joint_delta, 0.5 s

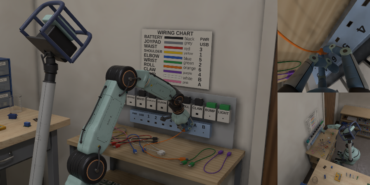R joints 16 12 93 26 31 -34, 623 -122 78, 57 2 -82, 82 1 57, 20, tips 0 28 102, 13 -1 140, -13 -1 140. Torso joints 48. Base. Camera -941 -800 652, 83 51 -22, 53 -85 1

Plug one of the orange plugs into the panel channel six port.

R505489519525495476485t500500501i483501492m518502492 B500500500
